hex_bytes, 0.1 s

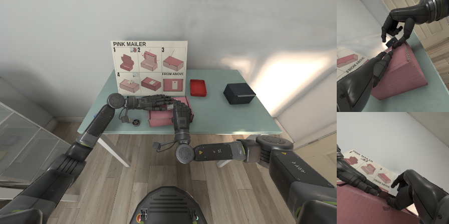R 29 394 362, -11 37 92, 6 -92 38, 17, tips 14 24 123, 15 67 125, 6 43 73, -10 40 66, -22 40 59. L -59 484 394, 41 90 14, -86 44 -27, 31, tips 55 -104 74, 28 -145 94, 4 -155 100, -18 -146 96, -40 -123 85. Base. Head 0 42. Camera 1270, 0 77 64, 100 0 0

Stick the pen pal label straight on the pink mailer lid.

800800800800800800CD580380E8068008008008008008008008008008008008008007D87A9800800800D988008008008008008007FF80A80C80A80E814800800800800800800800800
